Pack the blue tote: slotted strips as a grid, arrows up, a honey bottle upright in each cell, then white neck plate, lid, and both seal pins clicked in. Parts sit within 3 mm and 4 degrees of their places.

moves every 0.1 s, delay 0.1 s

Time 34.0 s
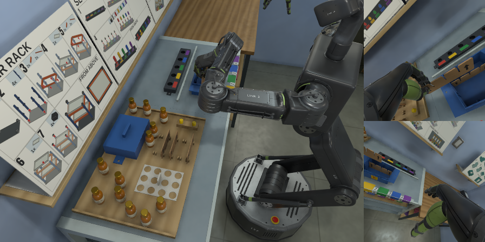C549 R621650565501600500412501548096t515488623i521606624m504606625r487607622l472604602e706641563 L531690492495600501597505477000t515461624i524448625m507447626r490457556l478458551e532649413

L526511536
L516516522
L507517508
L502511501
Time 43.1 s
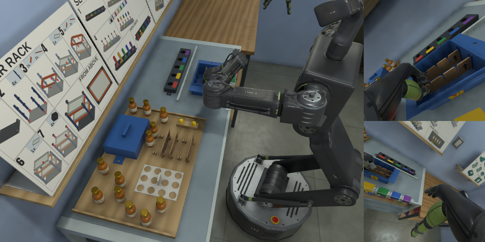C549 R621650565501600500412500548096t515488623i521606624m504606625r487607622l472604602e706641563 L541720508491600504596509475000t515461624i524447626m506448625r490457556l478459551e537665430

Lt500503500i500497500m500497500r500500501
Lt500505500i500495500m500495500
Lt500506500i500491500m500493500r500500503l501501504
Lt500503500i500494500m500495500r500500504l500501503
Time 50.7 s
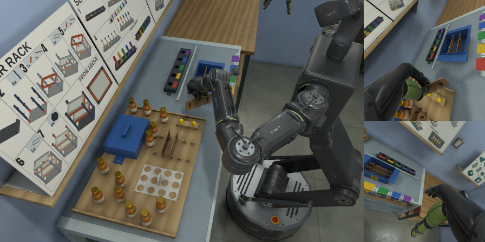C549 R621650565501600500412500548096t515488623i521606624m504606625r487607622l472604602e706641563 L525690458495600505548507413000t515462624i524449626m506446625r490458558l478459553e544652358

L513499554500519500500
L513499553500519500500
L513500553500518499500
L513499553500518499500
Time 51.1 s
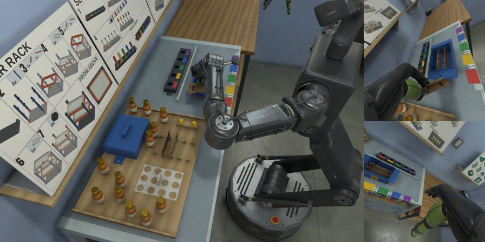C549 R621650565501600500412500548096t515488623i521606624m504606625r487607622l472604602e706641563 L530690482498600505522505402000t515462624i524449626m506446625r490458558l478459553e534651380

L513499553500518500500e490501553
L513500553501517500500e495500554
L512503550501516500500
L510508541500516500500
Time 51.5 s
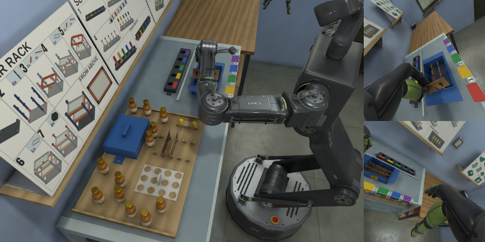C549 R621650565501600500412501548096t515488623i521606624m504606625r487607622l472604602e706641563 L536691505500600504496504400000t515462624i524449626m506446625r490458558l478459553e531652404

L508512529500516500500
L504514514501512500500
L501514504501506500500
L500509499501502500500
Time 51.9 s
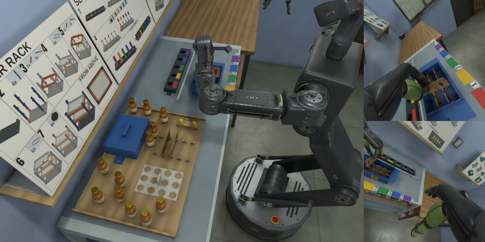C549 R621650565501600500412500548096t515488623i521606624m504606625r487607622l472604602e706641563 L538696514501600504479504402000t515462624i524449626m506446625r490458558l478459553e532656414

L500504498
hold
hold
hold
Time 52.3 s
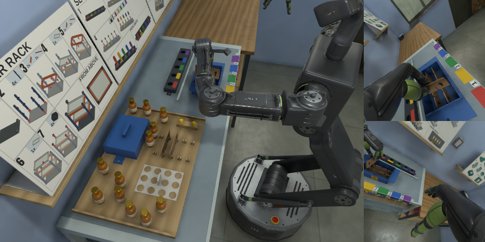C549 R621650565501600500412500548096t515488623i521606624m504606625r487607622l472604602e706641563 L538698514501600504478504403000t515462624i524449626m506446625r490458558l478459553e532658414

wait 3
L501499498
L501498497
Lt502493498m500502499
hold
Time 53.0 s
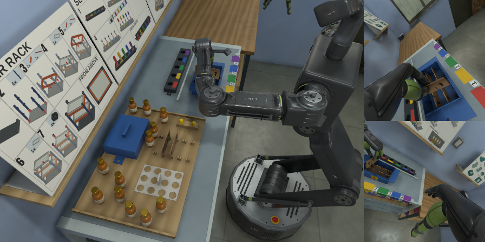C549 R621650565501600500412500548096t515488623i521606624m504606625r487607622l472604602e706641563 L538698514501600504478504403000t515462624i524449626m506446625r490458558l478459553e532658413

hold
L500502498501497499500
L500504496501495498500
L500506495501494498500
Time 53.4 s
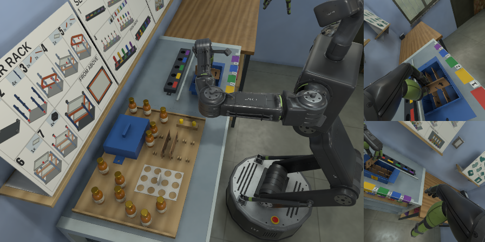C549 R621650565501600500412500548096t515488623i521606624m504606625r487607622l472604602e706641563 L538699513502600505481505402000t515462624i524449626m506446625r490458558l478459553e532659412

L499505497502495499500
L500506498
L501506499
L500504499
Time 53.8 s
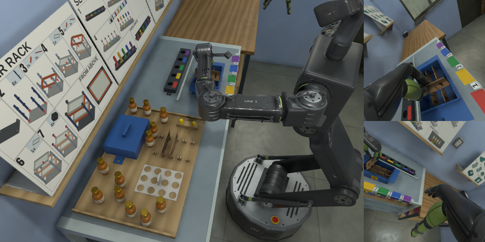C549 R621650565501600500412500548096t515488623i521606624m504606625r487607622l472604602e706641563 L537702513503600507486507401000t515462624i524449626m506446625r490458558l478459553e532660410

hold
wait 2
L500500499
L500501499500499500500
L500503499
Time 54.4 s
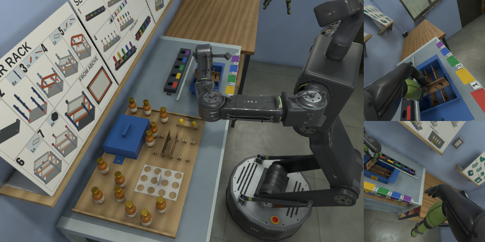C549 R621650565501600500412500548096t515488623i521606624m504606625r487607622l472604602e706641563 L537702513503600507486507401000t515462624i524449626m506446625r490458558l478459553e532661410

L501505499
L501507499e500500500
L500507499
hold
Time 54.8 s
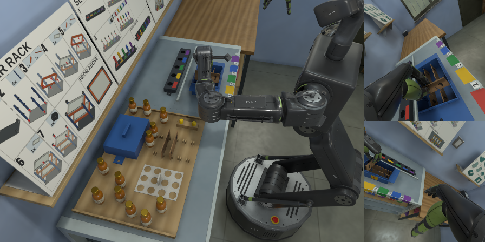C549 R621650565501600500412500548096t515488623i521606624m504606625r487607622l472604602e706641563 L537705513503600507487507401000t515462624i524449626m506446625r490458558l478459553e532661410

hold
hold
L501504499t503489496i498506497m500504498
L501509499t503485494i497508496m500506497l501500499
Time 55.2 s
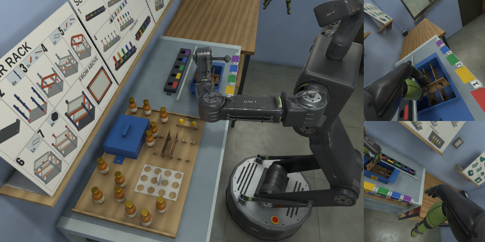C549 R621650565501600500412500548096t515488623i521606624m504606625r487607622l472604602e706641563 L537707513503600507487507401000t515462624i524449626m506446625r490458558l478459553e532662410

L501515498r500499499
L500519498t503486495i498508497r500499498l500499498
L500521498
L501519499
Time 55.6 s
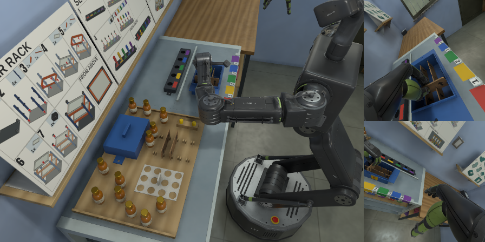C549 R621650565501600500412500548096t515488623i521606624m504606625r487607622l472604602e706641563 L537714513503600507487507401000t515461624i523448625m507447625r490457557l478459552e532665410

L501515499
L500510499
L500505499
hold
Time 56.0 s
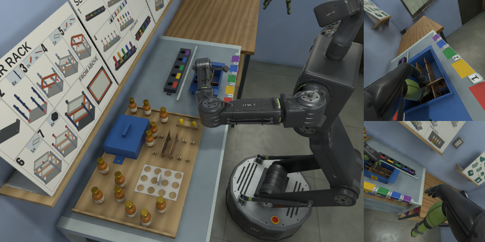C549 R621650565501600500412500548096t515488623i521606624m504606625r487607622l472604602e706641563 L537720513503600507486507401000t516461624i524449626m507447625r490457556l478458551e533669411

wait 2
Lt501493498i499504499m499503499
Lt501500500i500501500m500501500
Lt500502500i500498500m500498500
Lt500504500i500495500m501496500
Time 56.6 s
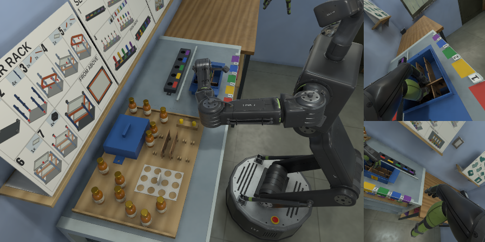C549 R621650565501600500412500548096t515488623i521606624m504606625r487607622l472604602e706641563 L537720513503600507486507401000t515462624i524448626m507446625r490457556l478458551e533669411

Lt500505500i500490501m500494500r500501502l500501501
Lt500505500i500492499r500501504l500500503
Lt500501500i500496499m499497500l500501504
Lr500503504
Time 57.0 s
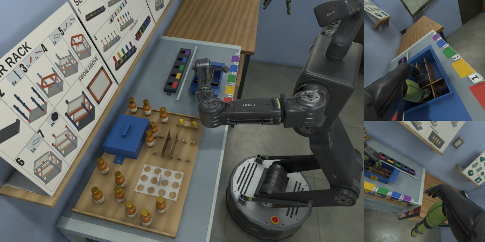C549 R621650565501600500412500548096t515488623i521606624m504606625r487607622l472604602e706641563 L537720513503600507486507401011t515467624i524440626m507441625r490458558l478459552e533669411

L500492499r500502504l501502504
L500480499
L500469498501498500500t500501500i500499500m500499500l501501503e497481498
L500463496500493500500r500500502
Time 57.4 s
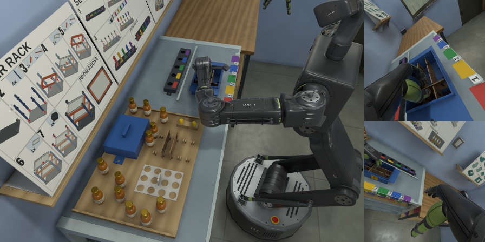C549 R621650565501600500412500548096t515488623i521606624m504606625r487607622l472604602e706641563 L537716513503600507486507401011t515466624i524440625m507440625r490461563l478461557e532667410

L498462491500488500500l501500502
L494464483500484500500
L490471473500481500500r500499501
L486480464500481500500
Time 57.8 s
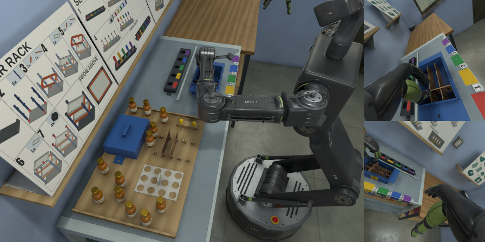C549 R621650565501600500412500548096t515488623i521606624m504606625r487607622l472604602e706641563 L536701510501600508503507400013t515467624i524439625m507439625r490461565l479461559e531657406

L482489456500481500500
L480495451500481500500
L479499449500481500500e508496454
L479501448499481501500e510497455
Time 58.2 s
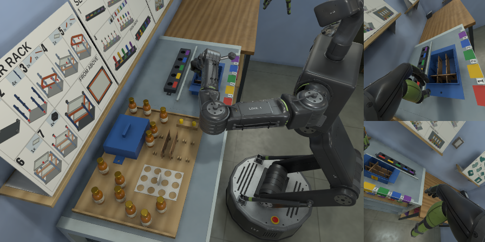C549 R621650565501600500412500548096t515488623i521606624m504606625r487607622l472604602e706641563 L528695492499600508531508405013t515467624i524439625m507439625r490460566l479461560e532654388

L479500448499481501500e513498457
L479500448500481500500e516500458
L478501448500481500500e518500460
L479501448499481500500
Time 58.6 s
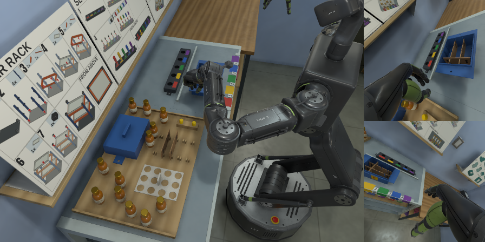C549 R621650565501600500412500548096t515488623i521606624m504606625r487607622l472604602e706641564 L518696467495600508560509420013t515467624i524439625m507439625r490460566l479461560e540653364

L479500448499481500500
L479500449500481501500
L478500449500482501500
L479500449499483500500
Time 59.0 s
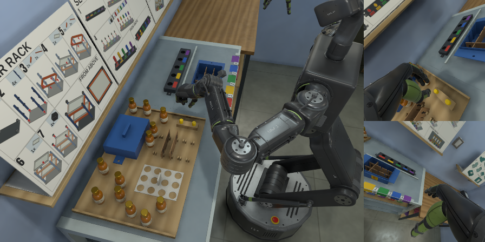C549 R621650565501600500412500548096t515488623i521606624m504606625r487607622l472604602e706641564 L510696447493600507578510438013t515467624i524439625m507439625r490460566l479461560e547654353

L478502449499483500500
L479504450500483500500
L483507458500483501500
L488509472500484501500
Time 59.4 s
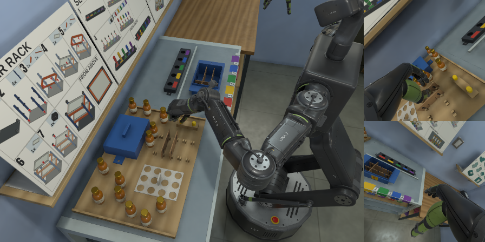C549 R621650565501600500412500548096t515488623i521606624m504606625r487607622l472604602e706641564 L501698425492600505591509459013t515467624i524439625m507439625r490460566l479461560e558654342

L493513485499488500500
L497515495499493500500
L500513500
L501507501
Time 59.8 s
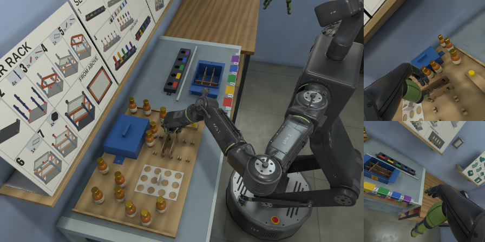C549 R621649565501600500412500548096t515488623i521606624m504606625r487607622l472604602e706641564 L498703417490599503597510476013t515467624i524439625m507439625r490460566l479461560e560655340

hold
hold
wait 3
L500500501
hold
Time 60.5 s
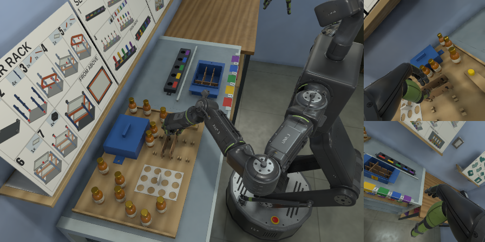C549 R621650565501600500412500548096t515488623i521606624m504606625r487607622l472604602e706641564 L498705417490599503597510476013t515467624i524439625m507439625r490460566l479461560e560655341

hold
hold
L500510499
L500520498
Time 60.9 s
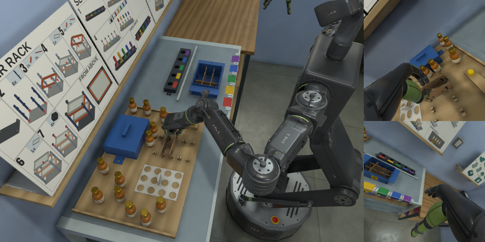C549 R621650565501600500412500548096t515488623i521606624m504606625r487607622l472604602e706641564 L498707417490599503597510477013t515467624i524439625m507439625r490460566l479461560e560656341

L500523498
L500522499
L500521500
L500519500
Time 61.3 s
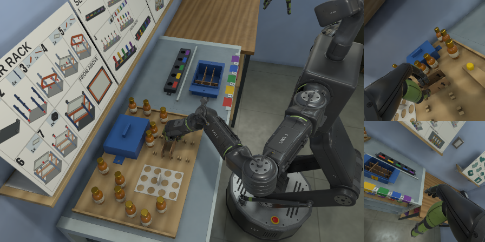C549 R621649565501600500412500548096t515488623i521606624m504606625r487607622l472604602e706641564 L498715417490600502597510476013t515467624i524439625m507439625r490460566l479461560e559657341

L500512500
hold
hold
Lt500496500i500504500m500505500
hold
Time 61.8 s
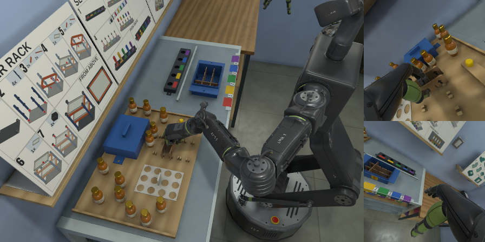C549 R621650565501600500412500548096t515488623i521606624m504606625r487607622l472604602e706641564 L498720417490599503597510476013t515467624i524439625m507439625r490460566l479461560e559658342

Lt500496500i500504500m500505500
Lt500496500i500505500m500505500
Lt499496500m500505500
Lt499496500i500505500m500505500
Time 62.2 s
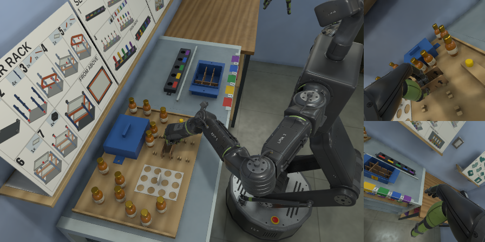C549 R621650565501600500412500548096t515488623i521606624m504606625r487607622l472604602e706641564 L498720417490599503597510476002t516462624i524444625m507445625r490460566l479461560e559658341

Lt500499500i499501500m500501500
Lt501495498i499502499m499502498r500500499l500500499
Lt501490496i499503498m499504497r500500497l500500497
Lt501488496i499504498m499506497
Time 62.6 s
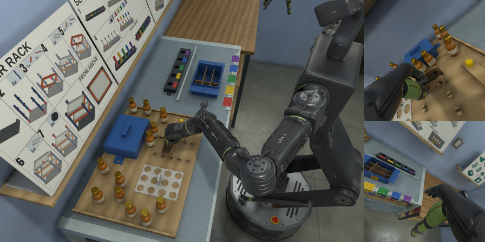C549 R621650565501600500412500548096t515488623i521606624m504606625r487607622l472604602e706641564 L498720417490599503597510476000t515462624i524446625m506446625r490460566l479461559e559658341

Lt501490496r500500497
Lr500500497l501499497
hold
Lt501490497i499504499r500500497
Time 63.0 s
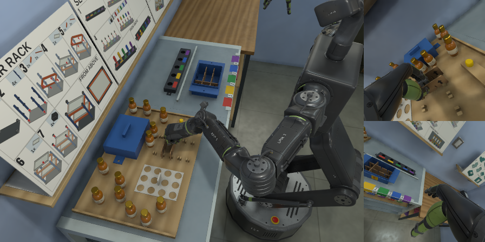C549 R621650565501600500412500548096t515488623i521606624m504606625r487607622l472604602e706641564 L498720417490599503597510476000t515461624i523447625m506447625r490460562l479460556e559658341

Lr500499497l500500498
L501497500
L501487500500501500500t501492498i499503499m500505498r500499497l500500498
L500474500500503501500t501493498l500499498
L500460499500508500500t500494498i500502499m500504498r500499498
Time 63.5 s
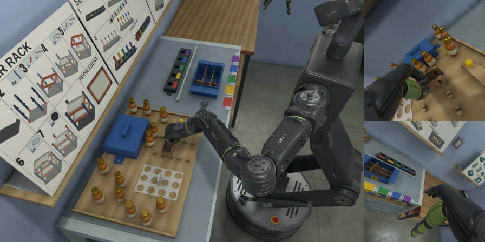C549 R621650565501600500412500548096t515488623i521606624m504606625r487607622l472604602e706641564 L498718417490599503596510476000t515461624i523447625m506447625r490459558l479460553e559658341

L500451500500513500500r499498499
L502453505499517500500t500494498m500503498r499499500
L505459513499519500500l500500501
Re500501500 L510470526499519500500t500495498r500500501e490493508
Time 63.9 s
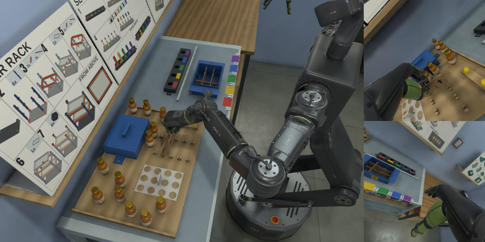C549 R621649565501600500412500548096t515488623i521606624m504606625r487607622l472604602e706641564 L498699418490599504591510459000t515461624i524446625m506447625r490458556l478459552e562655339

L515480538500518499500
L518490546500517499500m499503499r500500501
L520497549499517500500
L521499550499517500500i499502500r500500501
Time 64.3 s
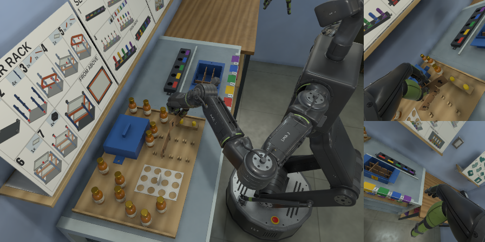C549 R621650565501600500412500548096t515488623i521606624m504606625r487607622l472604602e706642564 L505690435492600505575509434000t515461624i524446625m506447625r490458558l478459553e553652347

L521499550500517499500
L521500550500517499500e476497534
L520500550500517500500e478494534
L521499550500517500500
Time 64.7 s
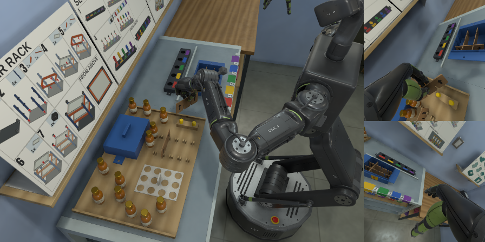C549 R621650565501600500412500548096t515488623i521606624m504606625r487607622l472604602e706642564 L513690455494600505558508419000t515461624i523446626m506447625r490458558l478459553e544652358

L521498550500517500500
L521499550500517500500
L521500549500517500500
L521499549501517500500
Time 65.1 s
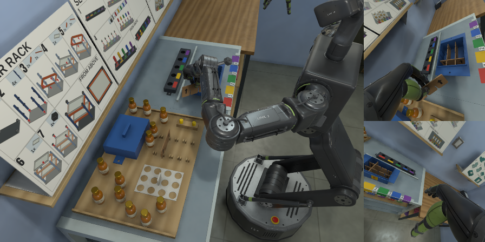C549 R621650565501600500412500548096t515488623i521606624m504606625r487607622l472604602e706641564 L521690477496600505536506407000t515461624i523446626m506447625r490458558l478459553e536651375

L521498549501517500500e491500547
L521499549500516499500e494499550
L520500549500516499500e498500551
L520501549500515500500
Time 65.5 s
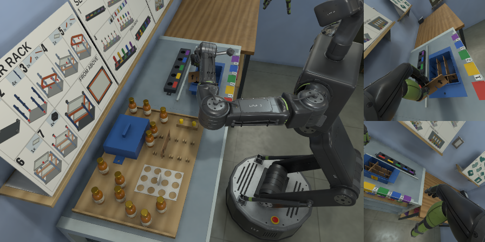C549 R621650565501600500412500548096t515488623i521606624m504606625r487607622l472604602e706641564 L531690501498600505508505400000t515461624i523446626m506447625r490458558l478459553e531651402

L520502547500514500500
L518507539501515500500
L513513529501516500500
L506515515501512500500
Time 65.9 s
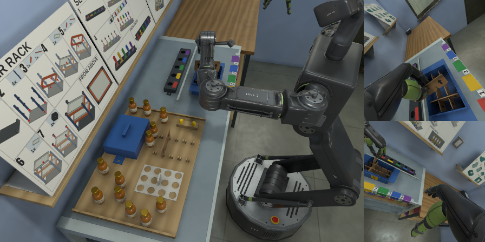C549 R621650565501600500412501548096t515488623i521606624m504606625r487607622l472604602e706641563 L539693521499600505485505401000t515461624i523446626m506447625r490458558l478459553e533655421

L502514504501506500500
L500509498
L500503498
Lt499495499i500502499m500502499l501501501
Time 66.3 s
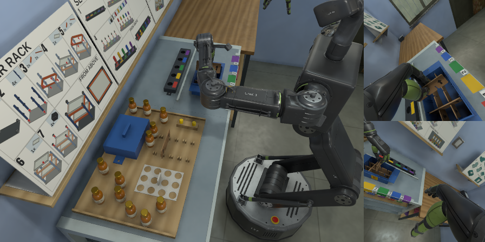C549 R621650565501600500412500548096t515488623i521606624m504606625r487607622l472604602e706641563 L539698523500600505477505403000t515461624i523446626m506447625r490458558l478459553e534658423

hold
L501499499
hold
hold
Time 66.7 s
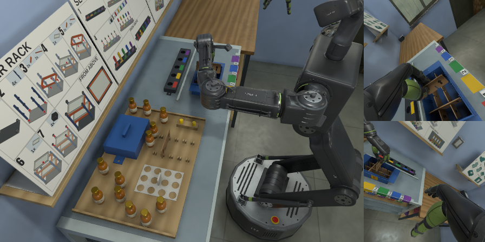C549 R621650565501600500412500548096t515488623i521606624m504606625r487607622l472604602e706641563 L539698524500600505477505403000t515461624i524446625m506447625r490458559l479460553e534658423

hold
L500499497
hold
hold
L501498498
